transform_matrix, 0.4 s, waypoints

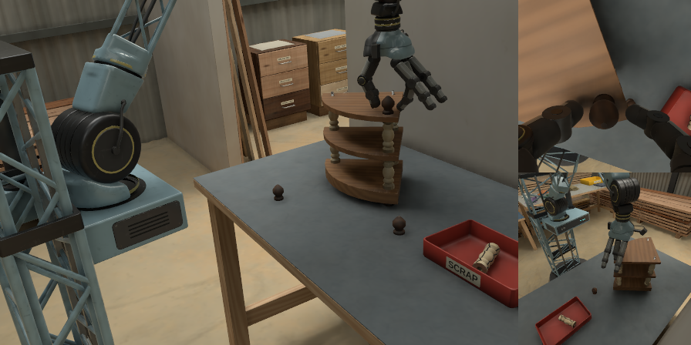R 765 -106 290, 0 0 -100, 25 -97 0, 46, tips 0 -36 176, 30 124 158, 0 34 178, -30 123 158. Base. Camera -215 -1014 684, 49 78 -39, 82 -57 -10
matrix: 0.967 0.254 0.004 0.765 0.254 -0.967 -0.001 -0.106 0.003 0.002 -1.000 0.290; gripper: 0.046; thumb: 0.000 -0.036 0.176; index: 0.030 0.124 0.158; middle: 0.000 0.034 0.178; ring: -0.030 0.123 0.158
base: 0.000 0.000 0.000

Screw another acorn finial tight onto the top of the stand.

matrix: 0.967 0.254 0.004 0.752 0.254 -0.967 -0.001 -0.113 0.003 0.002 -1.000 0.319; gripper: 0.041; thumb: 0.000 -0.032 0.176; index: 0.030 0.123 0.158; middle: 0.000 0.029 0.177
